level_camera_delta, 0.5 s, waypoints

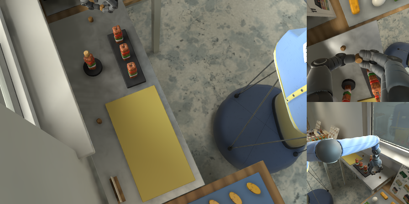R -212 1248 772, 2 100 1, 100 -2 -1, 7, tips 0 -17 157, 15 12 159, -15 14 160. Base. Camera 1342, 0 96 28, 100 0 0

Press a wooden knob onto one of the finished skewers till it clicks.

R547417420502463490493t500509495i500491496m500490495 B500500500
